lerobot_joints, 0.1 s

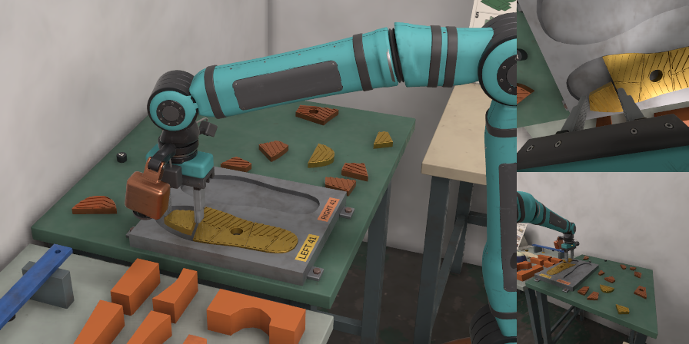R joints -21 3 102 0 75 -75, 637 223 58, 0 0 -100, -99 -11 0, 53. Camera -86 1304 930, 40 -76 -52, -89 -46 -1
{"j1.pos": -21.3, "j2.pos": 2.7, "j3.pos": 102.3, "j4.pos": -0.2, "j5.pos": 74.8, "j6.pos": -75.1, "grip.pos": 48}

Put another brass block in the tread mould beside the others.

{"j1.pos": -21.2, "j2.pos": 2.7, "j3.pos": 102.4, "j4.pos": -0.2, "j5.pos": 74.6, "j6.pos": -75.2, "grip.pos": 39}
